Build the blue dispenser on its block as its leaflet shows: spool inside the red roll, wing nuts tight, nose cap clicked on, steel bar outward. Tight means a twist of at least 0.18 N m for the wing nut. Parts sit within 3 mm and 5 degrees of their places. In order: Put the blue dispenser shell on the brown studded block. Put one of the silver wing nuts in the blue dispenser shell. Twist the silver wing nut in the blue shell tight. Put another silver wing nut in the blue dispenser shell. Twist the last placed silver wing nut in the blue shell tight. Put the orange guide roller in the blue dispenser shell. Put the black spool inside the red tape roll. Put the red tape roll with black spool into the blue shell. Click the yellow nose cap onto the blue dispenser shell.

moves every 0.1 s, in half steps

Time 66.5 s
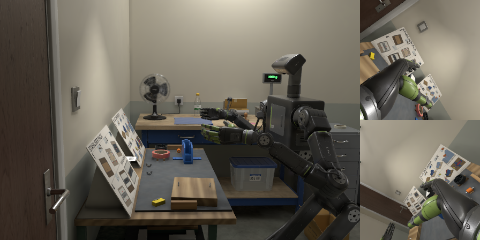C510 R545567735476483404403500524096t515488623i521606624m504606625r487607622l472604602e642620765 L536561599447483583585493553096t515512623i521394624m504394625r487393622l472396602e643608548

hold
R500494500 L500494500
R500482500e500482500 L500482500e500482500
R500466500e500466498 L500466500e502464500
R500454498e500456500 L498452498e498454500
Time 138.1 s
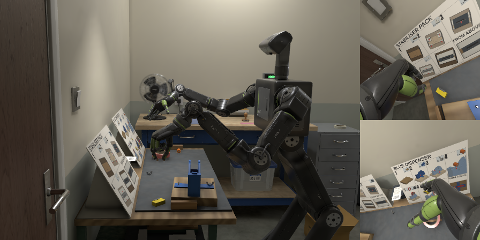C510 R468571718494560420405522524096t515488623i521606624m504606625r487607622l472604602e566564752 L478585559487599501598512513007t515469624i516437626m507456574r490460566l479461560e568584542

L481536591506524500500
L481536593506524500500
L481532593506524498500
L481530593506526498500
L481530593506526500500
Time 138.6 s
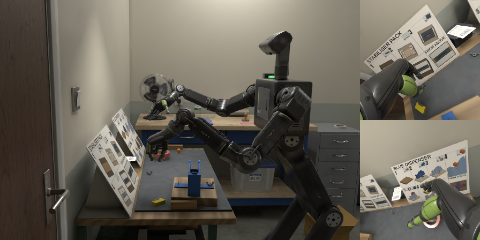C510 R468571719494560420405522524096t515488623i521606624m504606625r487607622l472604602e566564752 L472595585490599508599511491007t515469624i516437626m507456574r490460566l479461560e564588553

L481532593506524500500
L481532595506524498500
L481530593506524498500e473488537
L481530591506524500500e469474519
L481534589504524500500e467472523
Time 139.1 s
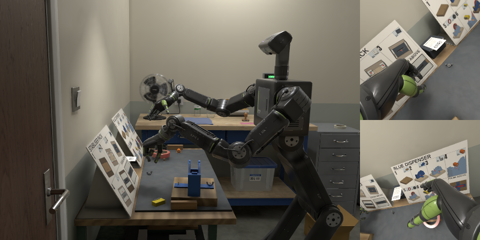C510 R468571719494560420405522524096t515488623i521606624m504606625r487607622l472604602e566564752 L467605612495599514594509468007t515469624i516437626m507456574r490460566l479461560e557585563

L481538587506524498500e469478543
L481542587506522498500e472482559
L481546585504522498500
L483550580504520498500
L490540562504516500500e478476553
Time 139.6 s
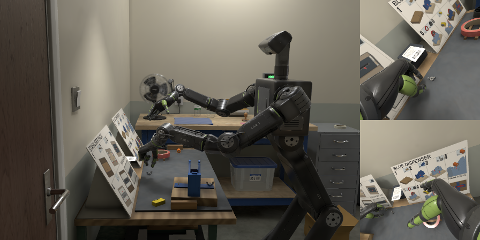C510 R468571719494560420405522524096t515488623i521606624m504606625r487607622l472604602e566564752 L462618635502598518586508450007t515469624i516437626m507456574r490460566l479461560e550579578

L495526538502510500500e483476529
L497512516502504500500e488480514
L500504504e492488508
L502498500e496492504
hold
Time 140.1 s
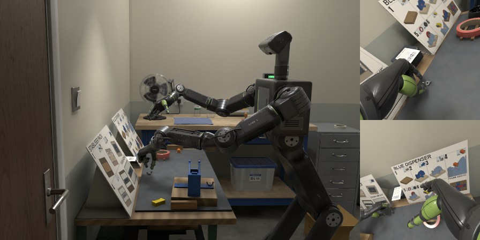C510 R468571719494560420405522524096t515488623i521606624m504606625r487607622l472604602e566564753 L461621639502598519584508447007t515469624i516437626m507456574r490460566l479461560e547576582

hold
hold
L496514498500502500500
L488528498500504500500e485474526
L492528500e485476522
L498520496e494488514
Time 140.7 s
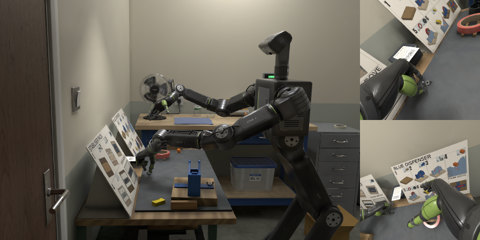C510 R468571719494560420405522524096t515488623i521606624m504606625r487607622l472604602e566564752 L458626639503598519584508446007t515469624i516437626m507456574r490460566l479461560e545572585

L502510498e500492508
L504502498e496492506
hold
hold
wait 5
Lt500495500i500506500
